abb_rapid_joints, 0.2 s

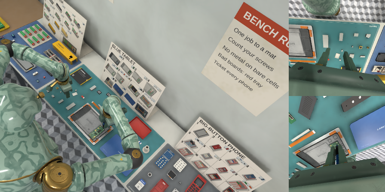R joints 81 28 -85 99 120 -111 -58, 440 -89 70, -17 4 -98, -27 -96 1, 11. L joints 85 52 -89 123 110 -104 93, 406 210 85, 0 0 -100, 18 98 0, 43. Torso joints 293. Base. Camera 57 -499 1282, 48 27 -84, 68 -72 15
T_ROB_R: MoveAbsJ [81.4,27.5,-84.6,99.0,119.9,-110.5,-57.7], vmax, fine, tool0;
T_ROB_R: g_MoveTo 11.0;
T_ROB_L: MoveAbsJ [84.8,52.5,-88.6,122.6,110.3,-104.5,92.9], vmax, fine, tool0;
T_ROB_L: g_MoveTo 43.1;
Set_torso [293.0];
Set_base [0.0,0.0,0.0];

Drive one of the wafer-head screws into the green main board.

T_ROB_R: MoveAbsJ [81.0,28.9,-84.8,100.2,117.9,-107.7,-51.6], vmax, fine, tool0;
T_ROB_R: g_MoveTo 0.0;
T_ROB_L: MoveAbsJ [84.8,52.4,-88.5,122.5,110.4,-104.5,92.8], vmax, fine, tool0;
Set_base [0.0,-0.1,0.0];
